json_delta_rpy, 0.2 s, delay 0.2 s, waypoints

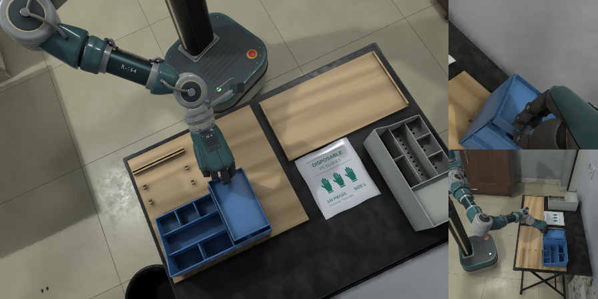R 547 -444 132, 22 -22 -95, 89 -35 29, 0, tips 15 42 124, 24 53 126, 6 54 125, -10 43 56, -22 42 51. Base. Camera 750 -540 1004, -27 15 -95, 74 67 -10

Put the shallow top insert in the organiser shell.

{"arm": {"position": {"x": 0.4, "y": 0.1, "z": -1.0}, "rotation": {"roll": 1.8, "pitch": -0.5, "yaw": 0.0}, "grip": 0.01, "thumb": {"thumb_x": 2.4, "thumb_y": 18.3, "thumb_z": -7.2}, "index": {"index_x": -3.0, "index_y": -11.4, "index_z": -4.9}, "middle": {"middle_x": -0.4, "middle_y": -7.6, "middle_z": -3.6}, "ring": {"ring_x": -0.1, "ring_y": 0.3, "ring_z": -0.2}, "little": {"little_x": 0.4, "little_y": 0.0, "little_z": 0.0}}, "base": {"forward": 0.1, "left": -0.4, "turn_left": 0.0}}
